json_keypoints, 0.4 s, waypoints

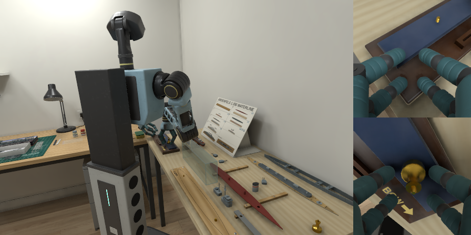R 356 13 43, -11 -3 -99, 26 -97 0, 35, tips 19 -26 131, 19 25 131, -19 25 131, -19 -25 131. L 469 200 45, 12 -82 -57, -99 -15 1, 13, tips 19 15 131, 19 -15 131, -19 -13 131, -19 14 131. Base. Camera -670 -658 537, 83 48 -27, 49 -87 -6
{"right": {"points": [369.2, 16.4, 162.7, 349.3, 39.2, 43.4, 363.4, -13.9, 43.6], "thumb": [18.7, -25.7, 130.9], "index": [18.6, 25.4, 131.2], "middle": [-18.6, 25.0, 131.0], "ring": [-18.6, -25.1, 131.2]}, "left": {"points": [455.1, 298.2, 113.4, 452.9, 197.9, 45.5, 485.8, 202.9, 45.2], "thumb": [18.6, 14.7, 131.3], "index": [18.6, -14.9, 131.1], "middle": [-18.6, -13.1, 130.6], "ring": [-18.6, 14.0, 131.1]}, "base": [0.0, 0.0, 0.000]}

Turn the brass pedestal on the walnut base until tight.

{"right": {"points": [373.5, 13.2, 162.6, 343.7, 4.0, 43.6, 397.6, -6.6, 43.6], "thumb": [18.7, -25.6, 130.9], "index": [18.6, 26.1, 130.4], "middle": [-18.6, 24.5, 130.3], "ring": [-18.6, -24.6, 130.5]}, "left": {"points": [455.9, 298.3, 109.9, 453.9, 198.4, 41.4, 487.0, 203.4, 41.3], "thumb": [18.6, 14.7, 131.7], "index": [18.6, -14.6, 131.3], "middle": [-18.6, -20.1, 132.6], "ring": [-18.6, 10.4, 129.9]}}
